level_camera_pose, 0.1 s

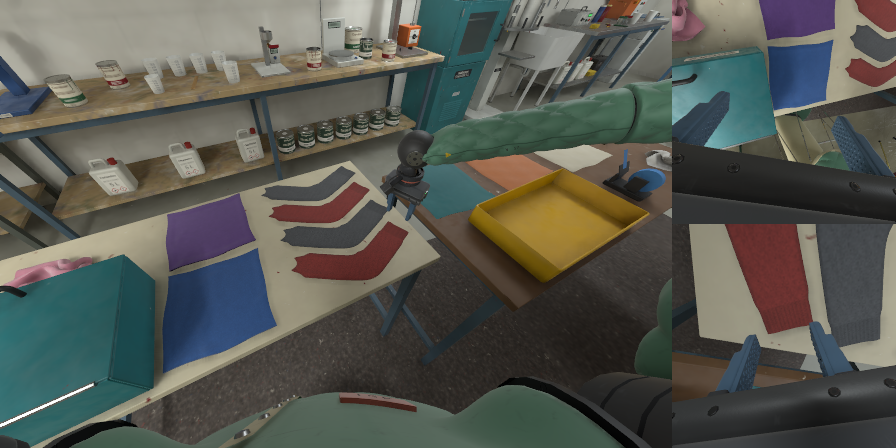R 193 509 507, 0 100 0, -77 0 63, 53. L -548 177 309, 27 96 6, 95 -28 11, 110. Base. Head -5 48. Camera 620, 0 75 67, 100 0 0
R548627377500600500423500563053 L363544327527596506595472511110 B500500500 E500500

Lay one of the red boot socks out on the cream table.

L365549328530595506595470507110
